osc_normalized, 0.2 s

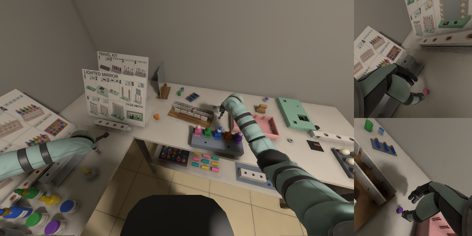R 636 -287 54, 1 0 -100, 96 -29 1, 28, tips 13 19 105, 20 60 105, 6 60 106. L 387 424 55, 0 0 -100, -53 -85 0, 29, tips 13 -19 105, 20 -60 105, 5 -60 105. Base. Head 0 45. Camera 114 1 616, 65 0 -76, 0 -100 0

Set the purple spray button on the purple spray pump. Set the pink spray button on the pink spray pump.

[-0.007, -0.002, -0.077, -0.001, 0.016, 0.014, 0.30, 0.000, 0.000, 0.000, 0.000, 0.000, 0.000, 0.000, 0.000, 0.000, 0.012, 0.004, -0.079, 0.000, 0.000, 0.000, 0.27, 0.000, 0.000, 0.000, 0.000, 0.000, 0.000, 0.000, 0.000, 0.000, 0.000, 0.000, 0.000, 0.000, 0.000]
